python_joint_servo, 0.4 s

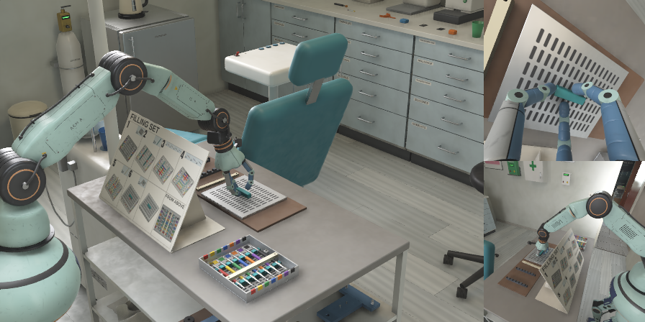R joints 2 48 80 -14 33 100, 647 -55 38, 24 -15 -96, -3 -99 14, 31, tips 0 -24 147, 20 11 147, -20 11 147. Torso joints 305. Base. Camera -466 -1467 1015, 56 70 -44, 77 -63 -3
arm.servo_j([0.031, 0.830, 1.393, -0.252, 0.582, 1.748])
arm.gripper.move(0.031)
arm.move_thumb(0.000, -0.024, 0.147)
arm.move_index(0.020, 0.011, 0.147)
arm.move_middle(-0.020, 0.011, 0.147)
torso.move(0.305)
base.move(0.000, 0.000, 0.000)

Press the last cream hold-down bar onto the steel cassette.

arm.servo_j([0.027, 0.816, 1.391, -0.250, 0.599, 1.747])
arm.gripper.move(0.029)
arm.move_thumb(0.000, -0.021, 0.146)
arm.move_middle(-0.020, 0.011, 0.146)
